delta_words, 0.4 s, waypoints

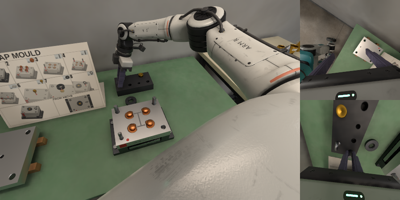R -158 465 494, -27 96 -12, 38 -1 -93, 15. L -442 255 -15, 0 100 0, -83 0 57, 128. Base. Head -34 50. Camera 526, 0 77 64, 100 0 0

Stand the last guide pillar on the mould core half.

R right 4 up 46 near 4 ccw 2 close 15 E501500
